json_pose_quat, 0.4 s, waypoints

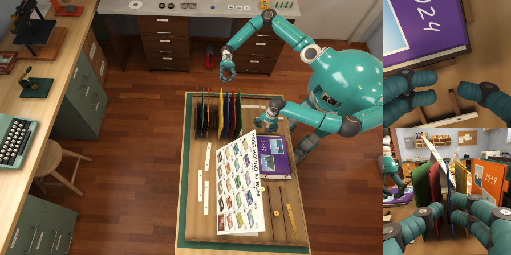R 541 -412 939, 62 79 0, 79 -62 0, 8, tips 0 -13 145, 12 12 147, -12 12 147. L 538 -75 854, 0 0 -100, 56 -83 0, 20, tips 0 19 130, 12 -18 131, -12 -18 130. Base. Camera 1218 206 2002, -27 -39 -88, -82 57 0
{"right": {"position": [0.541, -0.412, 0.939], "rotation": [0.310, -0.636, -0.309, -0.635], "gripper": 0.008, "thumb": [0.000, -0.013, 0.145], "index": [0.012, 0.012, 0.147], "middle": [-0.012, 0.012, 0.147]}, "left": {"position": [0.538, -0.075, 0.854], "rotation": [0.001, -0.957, -0.291, -0.001], "gripper": 0.020, "thumb": [0.000, 0.019, 0.130], "index": [0.012, -0.018, 0.131], "middle": [-0.012, -0.018, 0.130]}, "base": [0.000, 0.000, 0.000]}

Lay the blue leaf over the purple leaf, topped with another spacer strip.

{"left": {"position": [0.502, -0.158, 0.858], "rotation": [-0.002, -1.000, 0.025, -0.002], "gripper": 0.021}}
